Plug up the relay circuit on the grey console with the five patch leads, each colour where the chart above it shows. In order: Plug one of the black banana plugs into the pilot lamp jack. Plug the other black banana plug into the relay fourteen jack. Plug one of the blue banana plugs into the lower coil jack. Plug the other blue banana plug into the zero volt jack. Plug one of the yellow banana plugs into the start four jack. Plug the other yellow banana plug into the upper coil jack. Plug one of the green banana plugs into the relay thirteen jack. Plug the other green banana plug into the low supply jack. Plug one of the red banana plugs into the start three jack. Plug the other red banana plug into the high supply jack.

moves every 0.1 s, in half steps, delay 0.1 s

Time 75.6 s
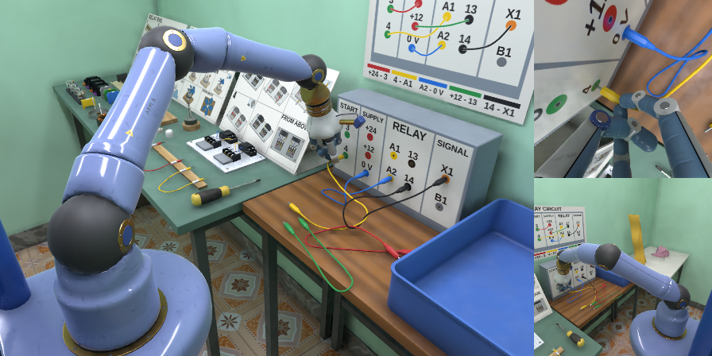C530 R538628490528594518421534449013t500529602i507500642m493500642e453548439

R505498503
R508498506
R511498506e504512507
R511496506e502514509
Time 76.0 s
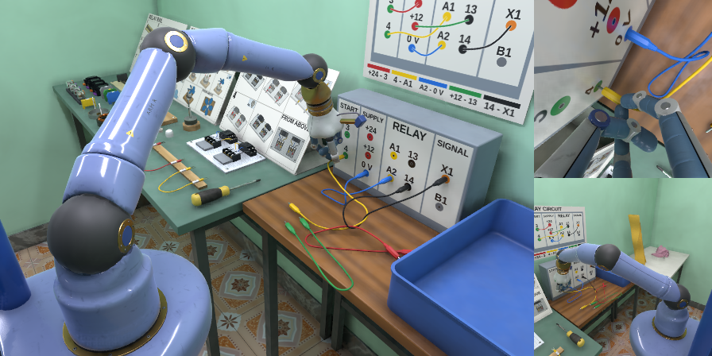C530 R539627491528594518421533449013t500529602i508501642m493502642e453550439

R508498506e504510504
Re503504500
hold
hold
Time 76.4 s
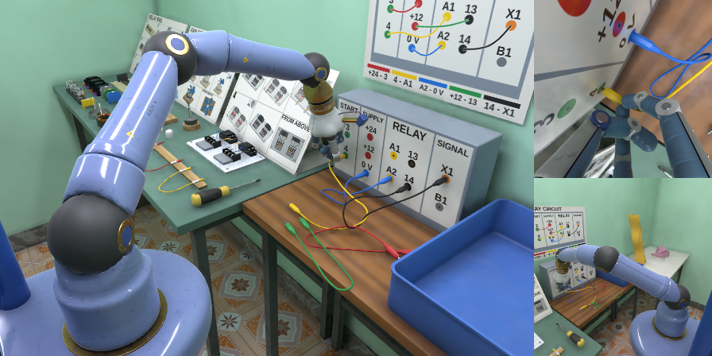C530 R540627491528594518421533449014t500529602i508503643m493504643e454551440

R508498506
R514496509
R518496511e509518508
R519498512e509522510
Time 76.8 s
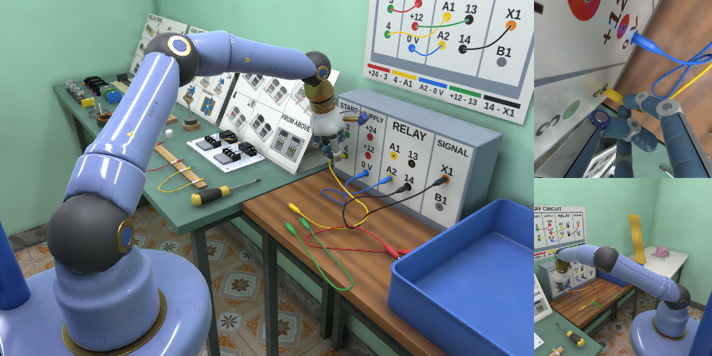C530 R541626492528594517421533449017t500529602i508506644m493508643e455552441

R519498512e511520509
R519500512m513488490e511518506
R515500511m514488490
Rt500500499
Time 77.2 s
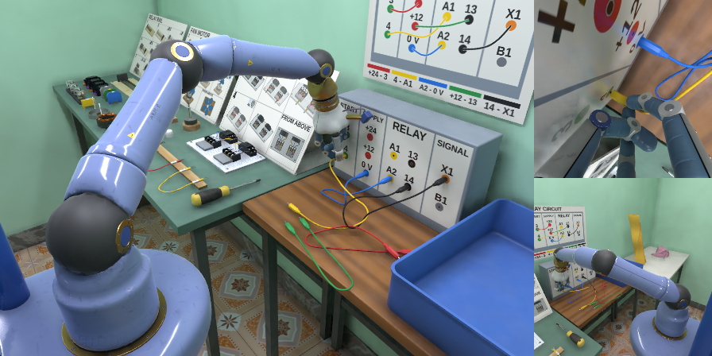C530 R543626494528595517421533449020t500529602i509508644m493511644e456555442

Rt500499498
hold
hold
hold
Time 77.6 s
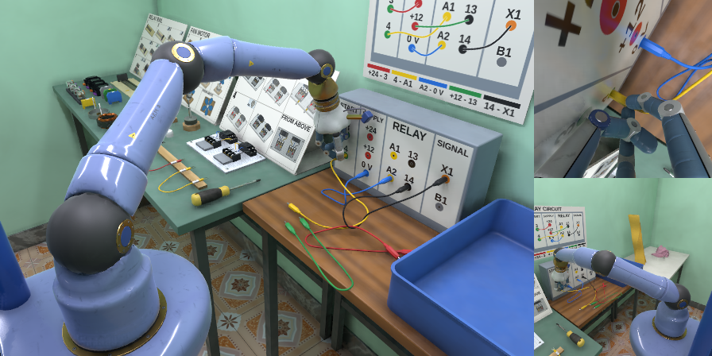C530 R543626494528594517421533449019t500528600i509508644m493512644e456555442

hold
hold
R501502499
R495504494
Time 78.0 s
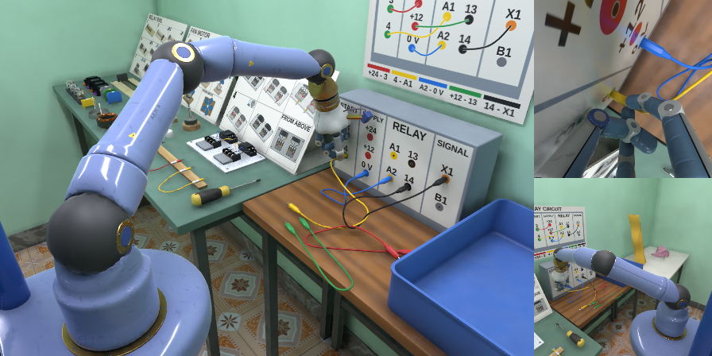C530 R542626493528594518421533449018t500528600i508506644m493510644e456555442

R491504492
R491504492
R495502494
hold
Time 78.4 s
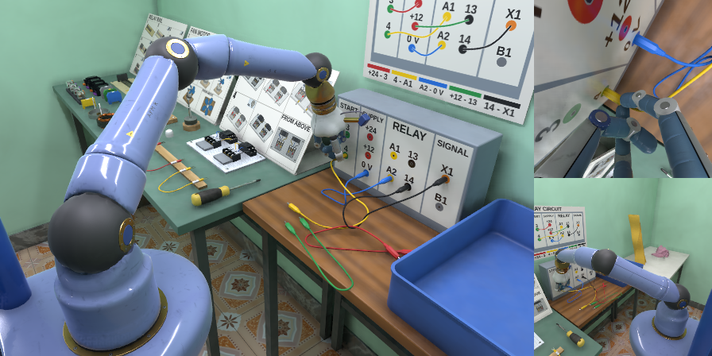C530 R541627492529594518421534449013t500528600i508499643m493503643e453553442

R499498499
hold
Rt500500501i504503500m496503500
Rt500501501i508505499m492505499
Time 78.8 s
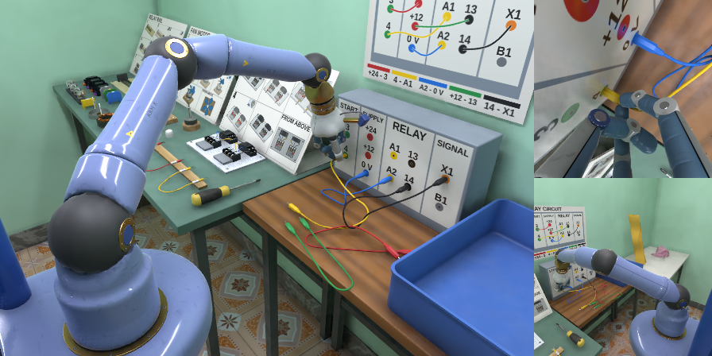C530 R541627492529594518421534449013t500528600i508499642m493502642e453553442

Rt500501502
Ri509506500m491505500
Ri506506504m493504504
Rt500500498i503505504m497503504
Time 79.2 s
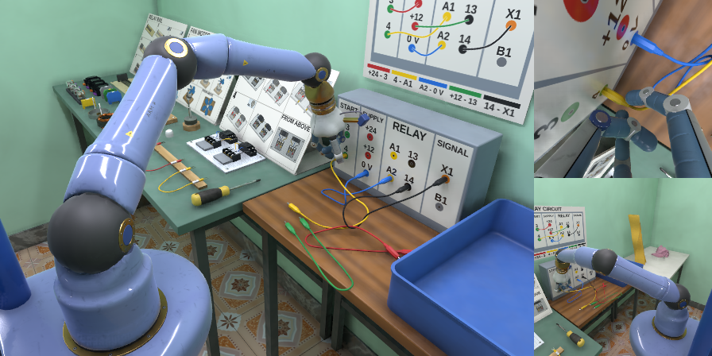C530 R541627492528594518421534449027t500529603i517506642m483508642e453553442

Rt500499498i499503504m500501504
Ri498502502
hold
hold
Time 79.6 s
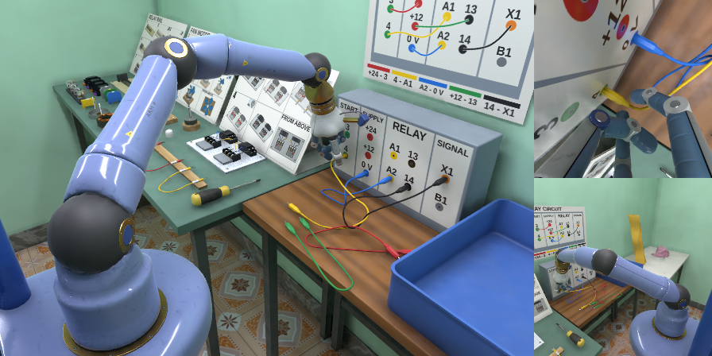C530 R541627492528594518421534449028t500528601i517510646m483509646e453553442

Rt500500501
Rt500501501
Rt500501502
R499498499
R495488494501500501500
R491474487502498506500
R479464468504488510500
R469462450502476511500
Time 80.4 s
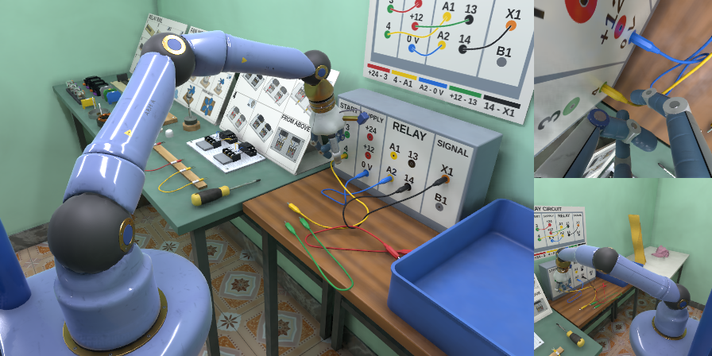C530 R539624490526595520421532448029t500529603i517510646m483509646e452547438

R465472446501460510500
R468484449500446508500
R473494452500440506500
R476498455501436504500
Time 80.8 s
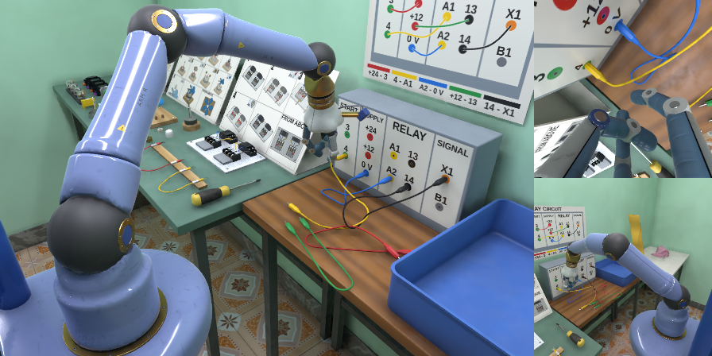C530 R531619479512596527439529426029t500529603i517510646m483509646e453535428

R476504458504436502500
R476508458507434499500
R477510459509434498500e523480469
R477514459511436498500e526486472
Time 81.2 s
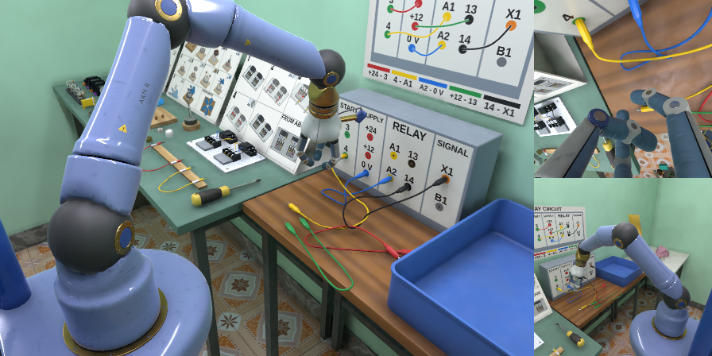C530 R525620470499594533480532407029t500529603i517510646m483509646e458529420

R478522460514436498500
R480526459516438497500
R480534459519440497500
R481542461520444498500
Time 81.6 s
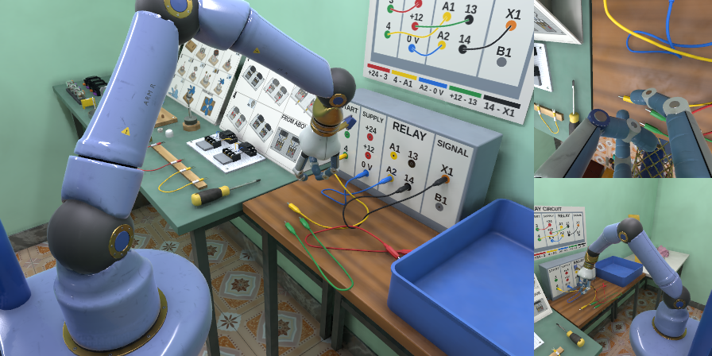C530 R520625462485591539524541412029t500529603i517510646m483509646e464527414

R486550467517458501500
R489556475511474503500
R492546485507488505500
R499530493504496504500
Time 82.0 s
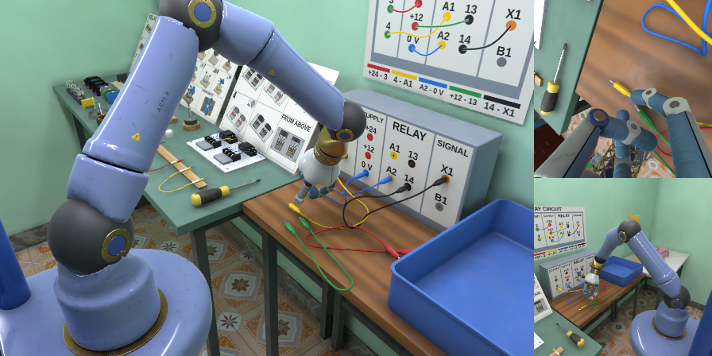C530 R517636456474587543546550427029t500529603i517510646m483509646e473531414

R500516497
R500506500500500500500
hold
R500498500
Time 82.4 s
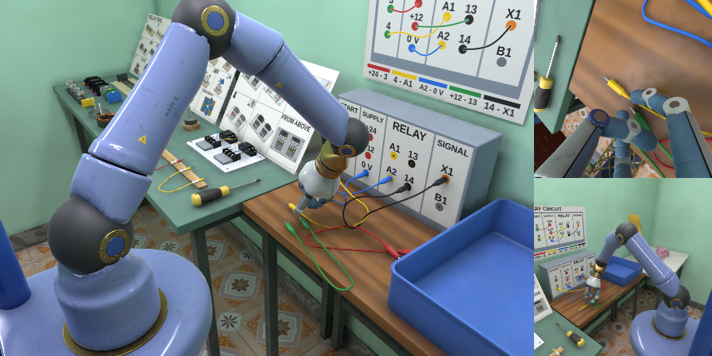C530 R517639456472586543546552428029t500529603i517510646m483509646e474533414

R500500500
R493506507
R485516516
R485522516
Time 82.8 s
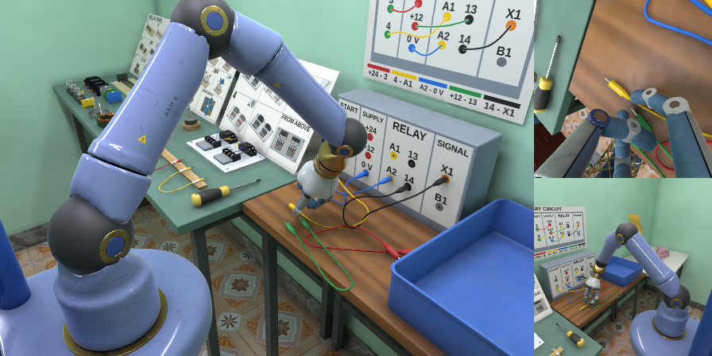C530 R515640457472586543546552428029t500529603i517510646m483509646e474533415

R489522512
R494520508
R498516504e499510511
R500508500
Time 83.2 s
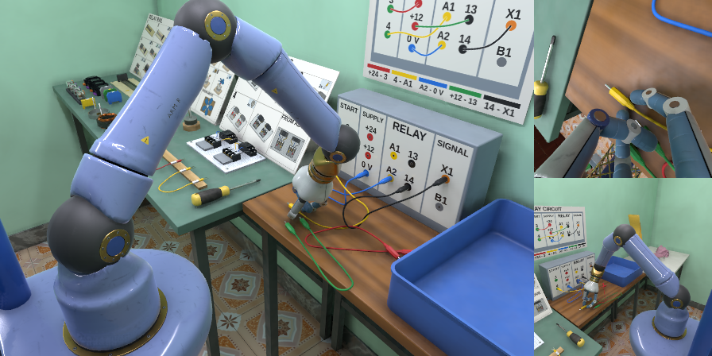C530 R514644459472586543546552428027t500529603i516508646m483508646e474535417

Ri501502502m500502502
Ri502505503m500505503
Ri502507504m500507503
Ri490499501m511499501
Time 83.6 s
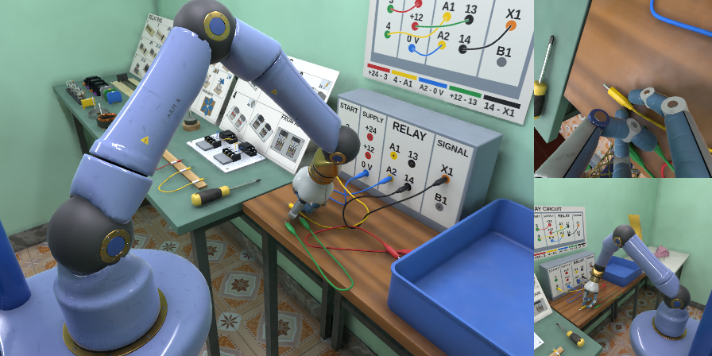C530 R514644459472586543546552428027t500529603i516508647m484508647e474535417

Ri482493490m518493490
Ri483494490m517494490
Ri490497493m510498493
Ri491500496m508501496
